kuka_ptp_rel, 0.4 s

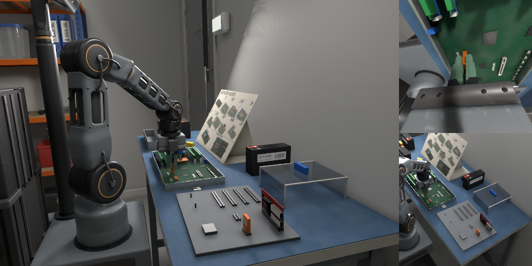R joints -40 -5 131 0 54 129, 291 194 45, 0 0 -100, 100 2 0, 7. Torso joints 401. Base. Camera 152 -783 362, 24 95 -21, 97 -25 -3

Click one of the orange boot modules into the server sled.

PTP_REL {A1 0.02, A2 0.04, A3 -0.03, A4 0.05, A5 0.06, A6 -0.06}
GRIP(22.0)
